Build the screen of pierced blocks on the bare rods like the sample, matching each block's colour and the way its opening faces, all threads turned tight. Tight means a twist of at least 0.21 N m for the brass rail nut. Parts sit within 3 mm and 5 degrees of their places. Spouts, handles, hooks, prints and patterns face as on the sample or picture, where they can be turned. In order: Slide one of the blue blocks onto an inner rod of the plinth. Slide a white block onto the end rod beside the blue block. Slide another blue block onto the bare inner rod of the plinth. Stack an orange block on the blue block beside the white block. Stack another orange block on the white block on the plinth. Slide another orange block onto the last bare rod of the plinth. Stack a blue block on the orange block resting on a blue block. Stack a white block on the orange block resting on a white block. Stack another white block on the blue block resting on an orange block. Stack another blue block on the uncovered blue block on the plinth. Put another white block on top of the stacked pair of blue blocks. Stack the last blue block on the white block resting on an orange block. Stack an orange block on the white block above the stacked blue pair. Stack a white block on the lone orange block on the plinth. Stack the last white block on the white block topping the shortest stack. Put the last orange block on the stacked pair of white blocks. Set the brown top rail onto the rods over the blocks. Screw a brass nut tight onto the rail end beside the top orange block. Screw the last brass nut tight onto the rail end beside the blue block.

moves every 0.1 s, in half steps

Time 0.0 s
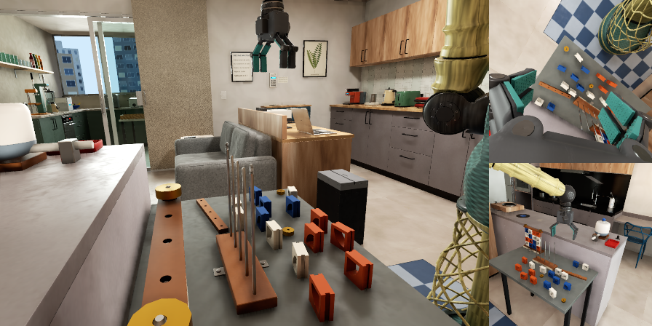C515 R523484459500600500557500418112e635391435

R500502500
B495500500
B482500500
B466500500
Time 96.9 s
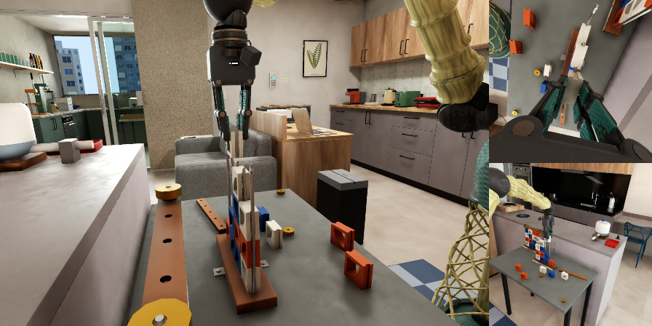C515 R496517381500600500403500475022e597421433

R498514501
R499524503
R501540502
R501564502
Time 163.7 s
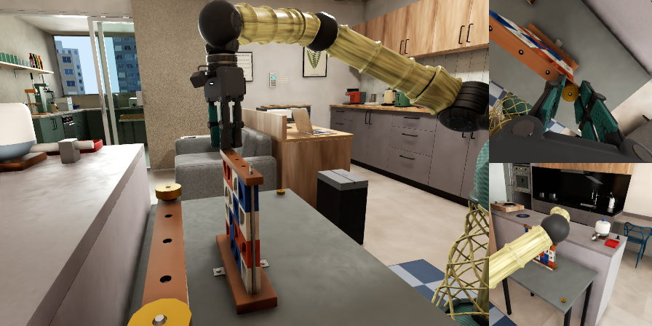C515 R491525399500600500440500580027e564455493

R503500498501558502500
R502500499500592500490e514474489
R501500497500606500500
R502500499500610500500
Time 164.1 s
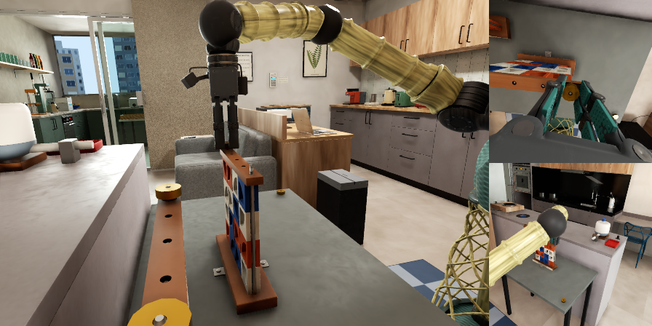C515 R492525399500600500492500600026e567451491

R502500499500610500500e519466481
R502500499501608502500
R502500499501610502500
R502500499500612500500e520464473
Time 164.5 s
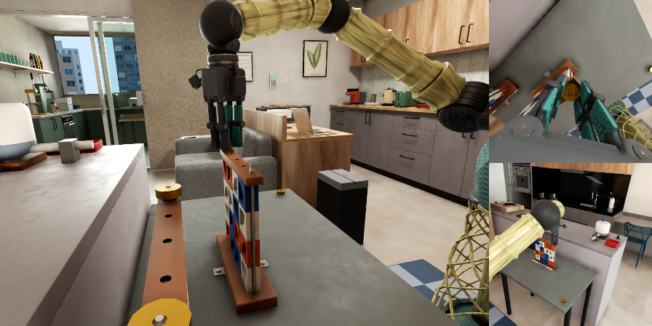C515 R492525399500600500575500566026e571443486

R502500499500612500500
R502500499500614500500
R502500499502614499500e527462461
R502500499502614499500
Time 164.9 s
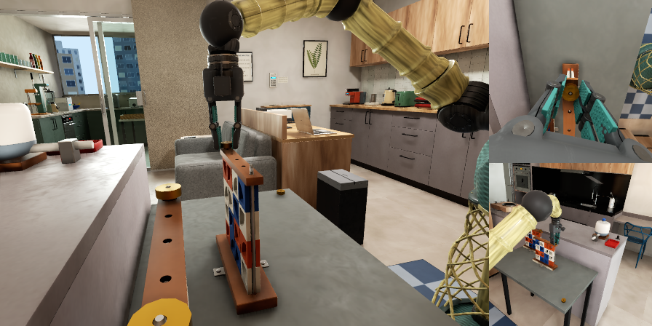C515 R492525399500600499599500488026e576436479

R502500499502614499500
R502500499502616499500e532462450
R502500499503618501500
R502500499503620501500
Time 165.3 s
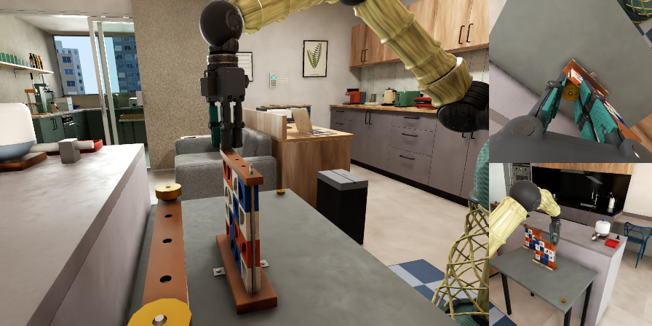C515 R492525399500600499555500416026e582428468

R503500498501620502500e535470439
R503500498500618500500
R503500498500618500500
R503500498502618499500
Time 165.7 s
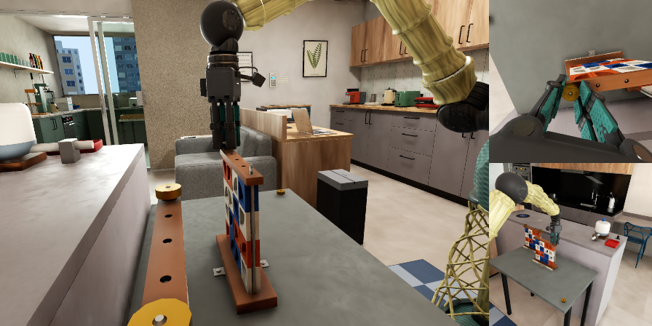C515 R492525398500600499469499405026e589423454

R503500498502620499500
R503500498502620499500e535490425
R503500498502618499500
R503500498502618499500
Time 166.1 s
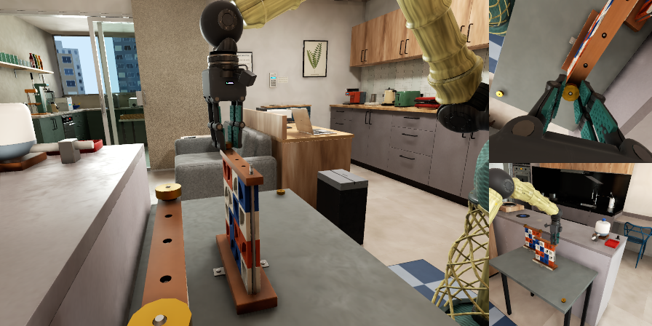C515 R492525398500600499407499464026e595421438

R502500499502618499500
R502502499502620499500e526510423
R502502499502620499500
R502502499502618499500
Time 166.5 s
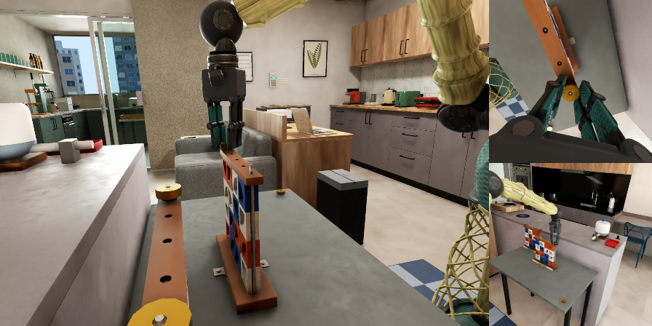C515 R492525398500600499413500550026e601424422

R502502499502618499500
R502502499503618501500
R502502499503598501500e516522447
R502502499503550501500
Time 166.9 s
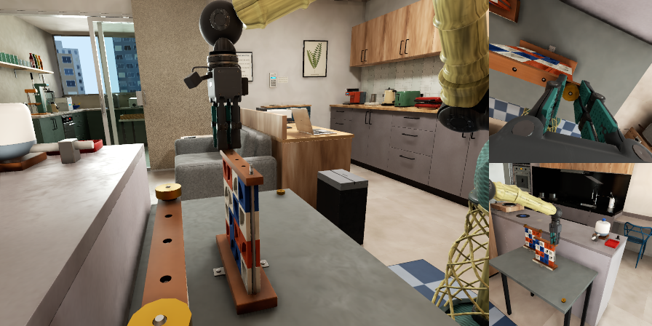C515 R492525398500600500471500596026e605429408

R502502499502514499500
hold
hold
R502502499500498500517
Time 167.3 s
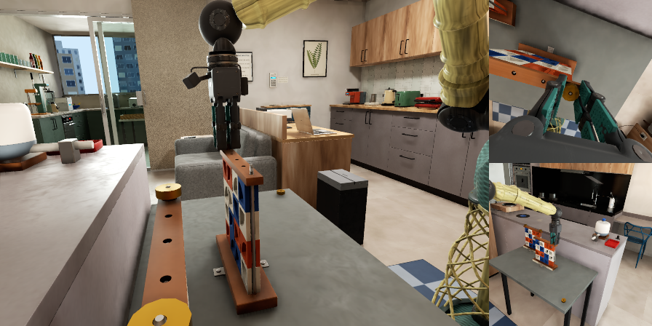C515 R492525398500600500473500596025e605430407

hold
hold
hold
R501502502500478500500
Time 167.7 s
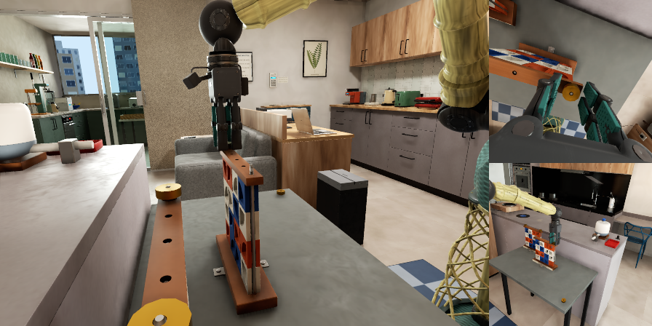C515 R492525398500600500471500596043e605430407

R500502500500432500500
R500502500500394500500
R501500502500382500500
R503500501497380499500
